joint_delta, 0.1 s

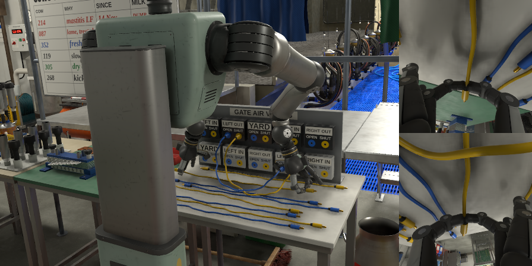R joints 73 13 -117 58 -72 -14 152, 564 -233 25, 1 -37 -93, 98 -17 8, 0, tips 0 -11 128, 23 91 138, 0 6 130, -23 82 143. L joints 73 23 -116 63 -69 -16 151, 561 308 26, 0 37 -93, -97 -24 -10, 0, tips 0 11 127, 23 -91 139, 0 -7 129, -23 -85 142. Torso joints 860. Base. Camera -842 -633 668, 83 49 -27, 50 -87 -6

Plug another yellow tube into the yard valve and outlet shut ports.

R529568512683477443527500t500516489i500493504m500473478r500494503 L539580500686480441512499t500484490i500507504m500526480r500506503 B500500500
